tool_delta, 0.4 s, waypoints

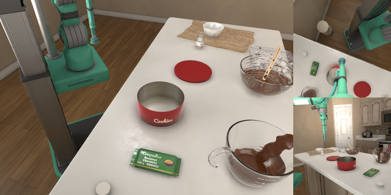R -184 368 727, -1 100 -2, -22 2 98, 40. Camera 663, 0 65 76, 100 0 0

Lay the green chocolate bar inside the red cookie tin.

R497492503508498500500
